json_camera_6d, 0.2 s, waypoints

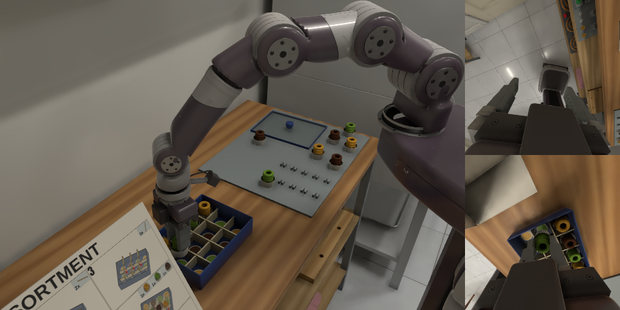R -118 183 864, -1 83 56, -65 -43 63, 30. L 201 281 405, 0 83 56, -40 -52 76, 94. Base. Camera 727, 0 -83 -56
{"right": {"position": [-0.118, 0.183, 0.864], "rotation": [-0.760, 0.362, -0.540, -0.650, -0.430, 0.626], "gripper": 0.030}, "left": {"position": [0.201, 0.281, 0.405], "rotation": [-0.914, 0.228, -0.335, -0.405, -0.515, 0.756], "gripper": 0.094}, "base": [0.000, 0.000, 0.000]}

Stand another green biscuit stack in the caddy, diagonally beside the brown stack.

{"right": {"position": [-0.118, 0.203, 0.877], "rotation": [-0.760, 0.360, -0.541, -0.650, -0.432, 0.626], "gripper": 0.024}, "left": {"position": [0.201, 0.281, 0.405], "rotation": [-0.914, 0.228, -0.334, -0.405, -0.515, 0.756], "gripper": 0.094}, "base": [0.000, 0.000, 0.000]}
